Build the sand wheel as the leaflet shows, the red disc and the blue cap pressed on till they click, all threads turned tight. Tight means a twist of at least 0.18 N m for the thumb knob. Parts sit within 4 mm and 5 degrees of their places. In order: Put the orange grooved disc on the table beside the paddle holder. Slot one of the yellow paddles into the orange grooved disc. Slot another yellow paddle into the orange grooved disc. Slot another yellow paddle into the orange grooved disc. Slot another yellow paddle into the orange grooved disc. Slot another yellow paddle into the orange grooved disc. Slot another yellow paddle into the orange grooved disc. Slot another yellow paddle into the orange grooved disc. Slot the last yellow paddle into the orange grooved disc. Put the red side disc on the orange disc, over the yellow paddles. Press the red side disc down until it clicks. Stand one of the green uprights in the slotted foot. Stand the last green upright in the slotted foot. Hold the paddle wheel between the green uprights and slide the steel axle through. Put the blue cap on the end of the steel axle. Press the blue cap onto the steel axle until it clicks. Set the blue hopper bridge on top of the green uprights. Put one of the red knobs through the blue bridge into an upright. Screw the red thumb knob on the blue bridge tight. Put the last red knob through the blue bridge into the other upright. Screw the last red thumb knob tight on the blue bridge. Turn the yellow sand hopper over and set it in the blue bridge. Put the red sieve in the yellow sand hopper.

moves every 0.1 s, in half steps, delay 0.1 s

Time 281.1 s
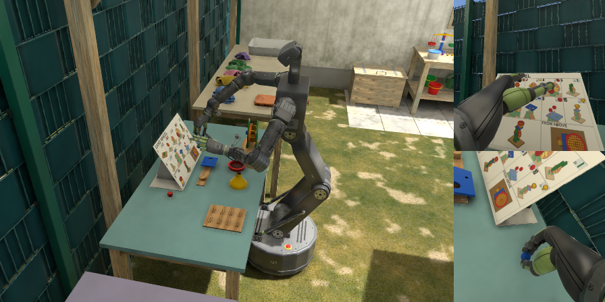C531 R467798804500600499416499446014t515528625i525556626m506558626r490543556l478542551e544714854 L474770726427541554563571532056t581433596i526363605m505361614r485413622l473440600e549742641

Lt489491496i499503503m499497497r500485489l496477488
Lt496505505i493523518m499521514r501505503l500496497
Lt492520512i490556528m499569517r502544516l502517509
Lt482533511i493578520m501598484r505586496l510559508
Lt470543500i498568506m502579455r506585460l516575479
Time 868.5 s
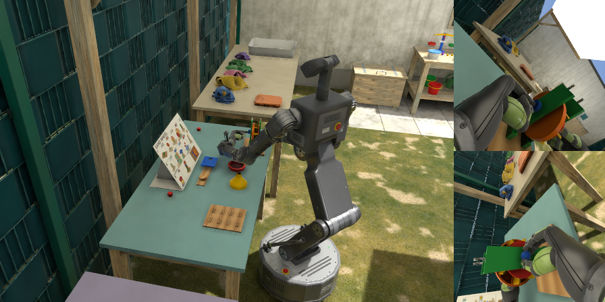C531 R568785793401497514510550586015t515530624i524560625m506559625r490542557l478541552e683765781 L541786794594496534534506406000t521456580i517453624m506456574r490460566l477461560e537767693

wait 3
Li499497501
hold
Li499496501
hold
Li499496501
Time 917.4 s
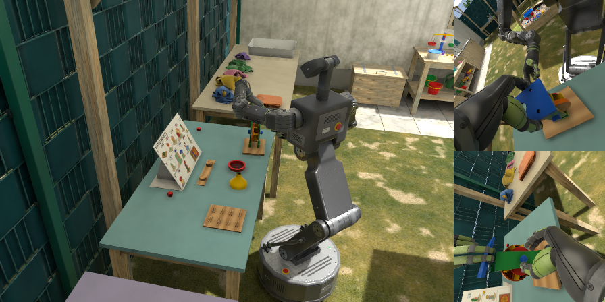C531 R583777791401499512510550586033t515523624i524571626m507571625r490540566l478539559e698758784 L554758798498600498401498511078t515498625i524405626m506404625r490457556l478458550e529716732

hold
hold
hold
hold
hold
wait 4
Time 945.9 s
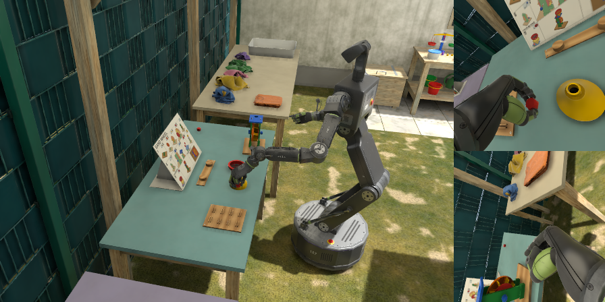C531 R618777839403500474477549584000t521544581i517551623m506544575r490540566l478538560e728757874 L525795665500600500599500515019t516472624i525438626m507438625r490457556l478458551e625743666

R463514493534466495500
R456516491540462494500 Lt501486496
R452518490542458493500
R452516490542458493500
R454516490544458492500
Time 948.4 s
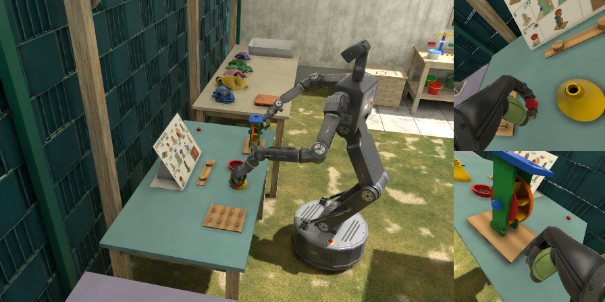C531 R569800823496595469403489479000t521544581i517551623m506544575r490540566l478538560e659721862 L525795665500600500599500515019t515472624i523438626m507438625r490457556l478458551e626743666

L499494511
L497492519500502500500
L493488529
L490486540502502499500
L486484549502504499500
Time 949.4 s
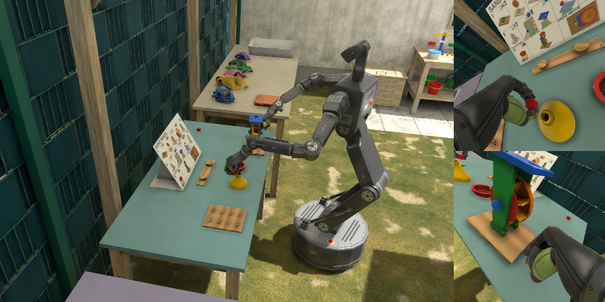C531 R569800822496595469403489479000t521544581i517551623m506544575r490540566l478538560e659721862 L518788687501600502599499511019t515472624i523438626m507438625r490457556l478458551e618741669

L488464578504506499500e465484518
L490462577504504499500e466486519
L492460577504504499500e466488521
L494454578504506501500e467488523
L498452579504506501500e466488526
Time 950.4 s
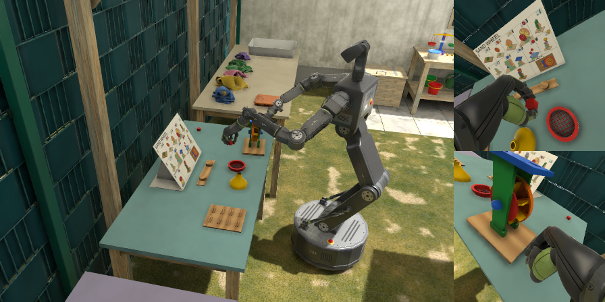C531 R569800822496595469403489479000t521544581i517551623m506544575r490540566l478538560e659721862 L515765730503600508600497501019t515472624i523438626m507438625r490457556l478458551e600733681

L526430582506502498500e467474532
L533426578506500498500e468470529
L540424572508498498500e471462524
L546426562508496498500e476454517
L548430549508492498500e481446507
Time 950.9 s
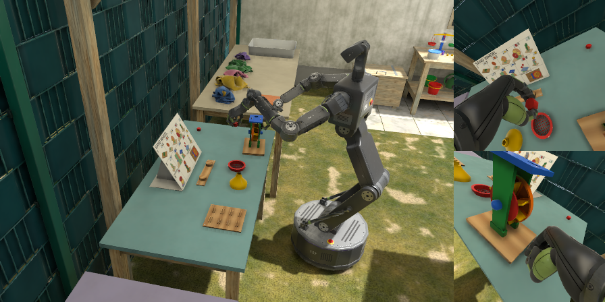C531 R569800823496595469403489479000t521544581i517551623m506544575r490540566l478538560e659721862 L523746752504599514600496501019t515472624i523438626m507438625r490457556l478458551e591725688

L551438534508490498500t503486497i499510497e489444497
L551446520508488498500e495444491
L550456507508484498500e502450485
L547464498508482498500e507452480
L545472490506482498500e510456477
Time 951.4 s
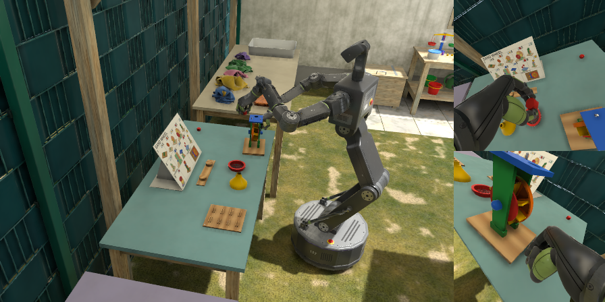C531 R569800822496595469403489479000t521544581i517551623m506544575r490540566l478538560e658721862 L535731759503598521599494513019t515472625i524438626m507438625r490457556l478458551e589710686

L541476485506480498500e512464476
Re499502496 L538480481506480498500e515468477
L538486479506480498500e519474476
L535490476506480498500e519480478
L533492477504480499500e517484479
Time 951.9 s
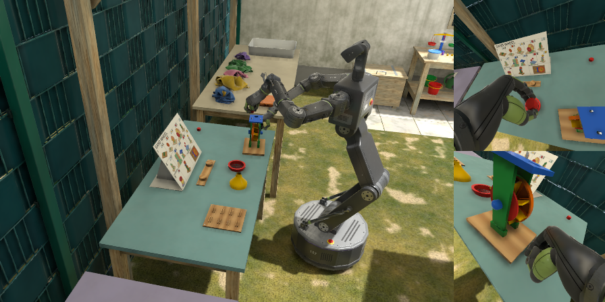C531 R569800822496595468403489479000t521544581i517551623m506544575r490540566l478538560e658721862 L545727754499596527595492531019t515472625i524438626m507438625r490457556l478458551e594700679

L531496477504482501500e518488481
L532496479504482501500e518488481
L529498478504482499500e516492483
L526500481502484499500e513494486
L524500481502486499500e511498489
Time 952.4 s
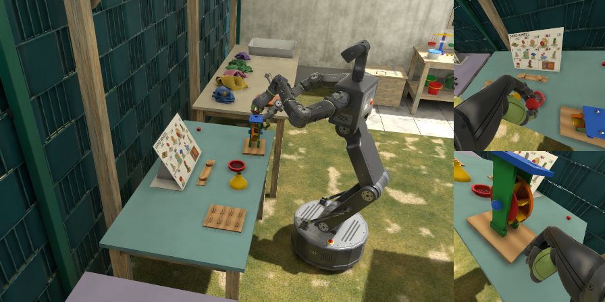C531 R569800822496595468403489479000t521544581i517551623m506544575r490540566l478538560e658721862 L553727748494595531588490547019t515472625i524438626m507438625r490457556l478458551e599697674

L525500485502488501500e511500489
L523502486502488501500e510502491
L519500487502490499500e510498491
L518500489502492499500
L514500492502492501500
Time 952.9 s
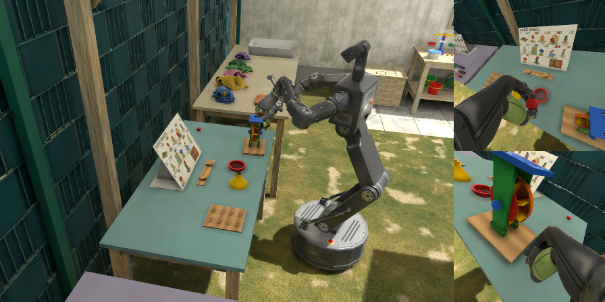C531 R569800822496595469403489479000t521544581i517551623m506544575r490540566l478538560e658721862 L558727744490594532582489556019t515472625i524438626m507438625r490457556l478458551e602697670

L513502494500494500500
L512500497500496500500
L508498498
L506498498500498500500
hold
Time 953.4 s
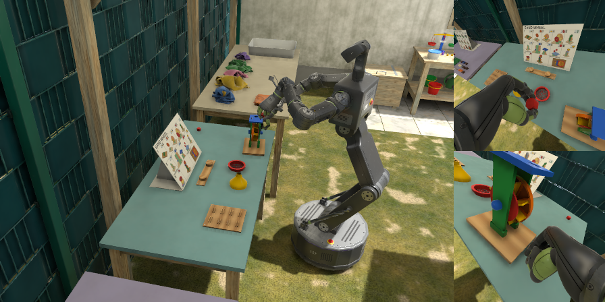C531 R569800822496595469403489479000t521544581i517551623m506544575r490540566l478538560e658721862 L560728742489594533580489559019t515472625i524438626m507438625r490457556l478458551e603697669

hold
L503502518498496499500
L505510540493492498500e464462543
L504520569488488495500e443436581
L505528594483484492500
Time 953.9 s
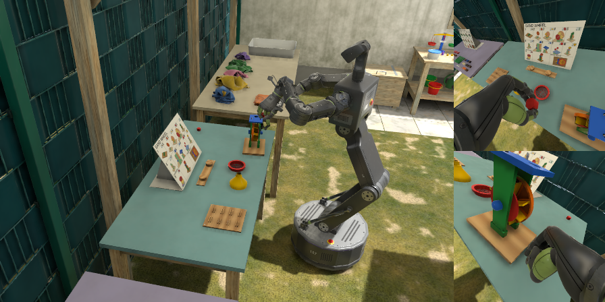C531 R569800822496595469403489479000t521544581i517551623m506544575r490540566l478538560e658721862 L560730748489595529577490563019t515472625i524438626m507438625r490457556l478458551e599694674

L504536609481480491500
L506538614480478489500
L506538616480478489500e457476671
L508538616483480490500e480476673
L509536601483482492500e496490654
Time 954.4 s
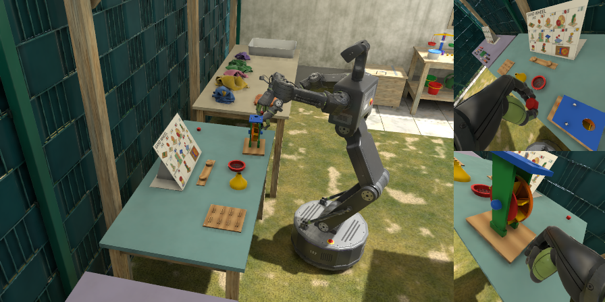C531 R569800823496595468403489479000t521544581i517551623m506544575r490540566l478538560e658721862 L561741778495599510562495578019t515472625i524438626m507438625r490457556l478458551e583680714

L508532583486486493500e502512624
L504526555493492496500e503520580
L503518528498496499500e503514543
L503508510500498500500
hold
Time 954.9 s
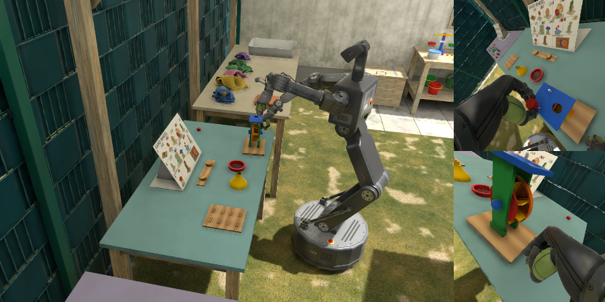C531 R569800823496595468403489479000t521544581i517551623m506544575r490540566l478538560e658721862 L562749794499600500554500584019t515472625i524438626m507438625r490457556l478458551e583681742

hold
hold
R502500493 L502506499501500502500
R500502485 L503514497
R499508473 L503518495499500502500
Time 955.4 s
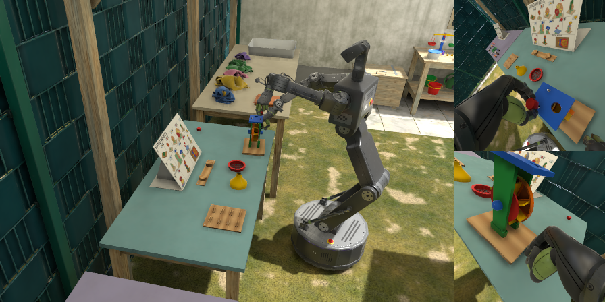C531 R569800822496595468403489479000t521544581i517551623m506544575r490540566l478538560e658721861 L562750794499600501554500584019t515472625i524438626m507438625r490457556l478458551e583681742

R499512465 L503516495499500504500t501486496m500503499
R499514465 L504510499
R500514471 L504502499
R503516481
R505516488e501526489
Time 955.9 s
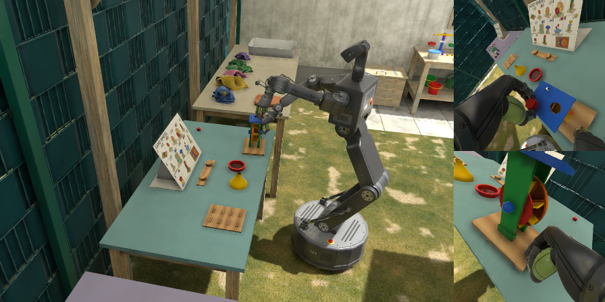C531 R568804813496595468403489479000t521544581i517551623m506544575r490540566l478538560e655723856 L562754793497600500554502584019t514472624i524438626m507437625r490457556l478458551e582683742

R507514496e505526495
R508514500e505522497
R513516501i497499501e506520498
R515520500e508518498 Lt503486496m500504498
R516522500i497499501e503516497
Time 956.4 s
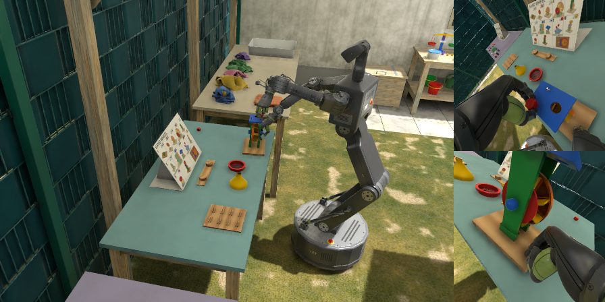C531 R568806812495595468403487479000t521544581i517549623m506544575r490540566l478538560e656727855 L562753793497600500554502584019t514472624i524438626m507437625r490457556l478458551e582683742

R516526500e505518497
Ri498499500e505518497
R516526500503498495500i498499500
Ri499498499
Ri499499499
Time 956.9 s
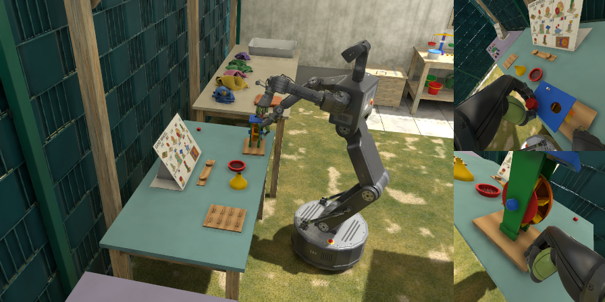C531 R568806812494595469403487479000t521544581i517548625m506544575r490540566l478538560e656727855 L562753793497600500554502584019t515472624i524438626m507437625r490457556l478458551e582683743

Ri500498499
Ri499499500
Ri500499500
Ri500496499 L502498501
Ri501493497 L503500503
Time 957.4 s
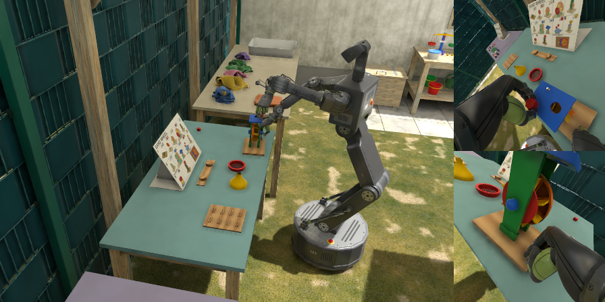C531 R568806812494595469403487479000t521544581i517548624m506544575r490540566l478538560e656726855 L562753793497600500554502584019t515472624i524438626m507437625r490457556l478458551e582683743

L503502503498500501500
Ri502492496
L502502501
Ri501493497 L502504501
Ri500494497 L502506501
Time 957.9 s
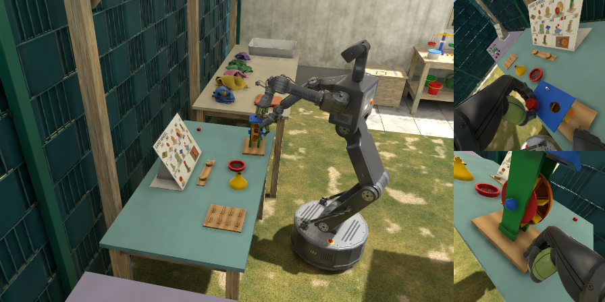C531 R568806813494595469403487479000t521544581i518547624m506544575r490540566l478538560e656727855 L562754793497600499554502584019t515472624i524438626m507437625r490457556l478458551e582684743

Ri501493497 L502506501
Ri501492497
L502500501
Ri501490496 Lt504486496i497511496m500504499
Ri502488494
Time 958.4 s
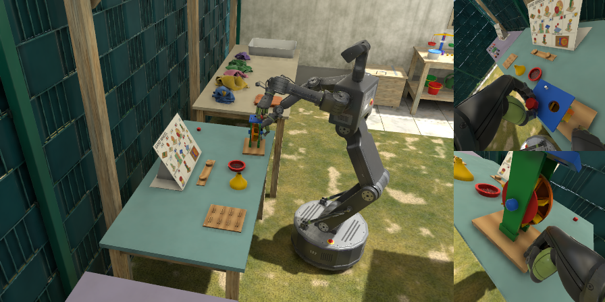C531 R568806812494595469403487479000t521544581i517547624m506544575r490540566l478538560e656727855 L562756793497600499554502584019t515472624i524438626m507437625r490457556l478458551e582684744

hold
hold
hold
Ri500487494
Ri499489495
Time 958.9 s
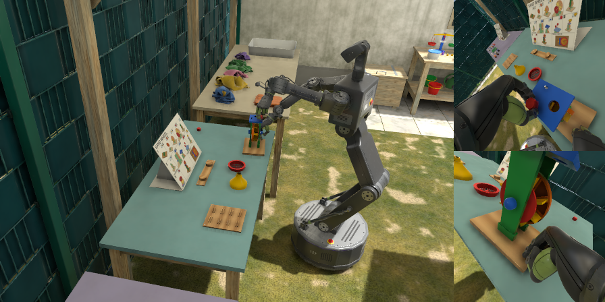C531 R567806813494595469403487480000t521544581i520545623m506544575r490540566l478538560e656727855 L562756793497600499554502584019t517472624i523438626m507438625r490457556l478458551e582684744

Ri501487494 L502498499500504500500t501483495i498512496m500505499
Ri501490495 L502500499500516500500t501482495i498513496
Ri501491495 L501500502499534498500m500505498
L501500502501558496500e496486464
Ri500490495 L500500500501576496500m499506498
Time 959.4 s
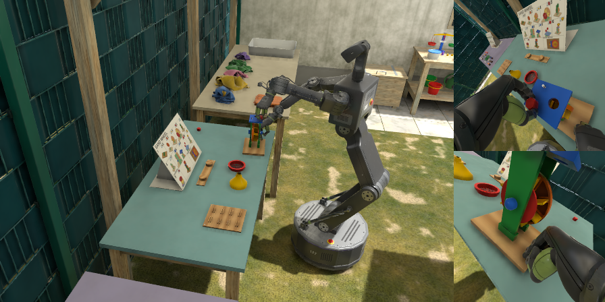C531 R568806813494595469403487479000t521544581i521543623m506544575r490540566l478538560e656727855 L562756793498600500569502573018t516472624i524438626m507438626r490457556l478458551e582684741

Ri498493496 L501498498499586498500
Ri499491496 L502498499500592500500e499492426
Ri501493496 L501498502500598500500
Ri502491496 L503498503500600500500e505506410
Ri502493496 L503498503500598500500t500482495
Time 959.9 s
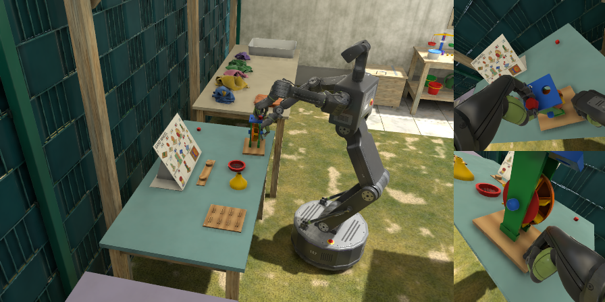C531 R568806812494595469403487479000t521544581i518542622m506544575r490540566l478538560e656727855 L561756793499600500600501496018t517472624i523438626m506439626r490457556l478458551e581681723

Ri501495497 L502498501499594498500
Ri502493496 L502498501499584498500e510532429
Ri500495498 L501498502502572499500
L501498502502562499500
L502498499499556498500
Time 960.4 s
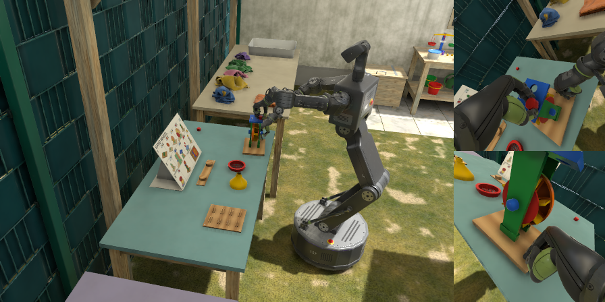C531 R568806812494595469403487479000t521544581i518542622m506544575r490540566l478538560e656727855 L561756793499600500567501426018t516472624i523438626m506439626r490457556l478458551e583687703

Ri500496497 L502498501499552498500
Ri500496498 L501498502500550500500t499482494e502502493
Ri500495497 L500498500500550500500
Ri500497498 L502498501500552500500
R518524504 L502498501500556500500
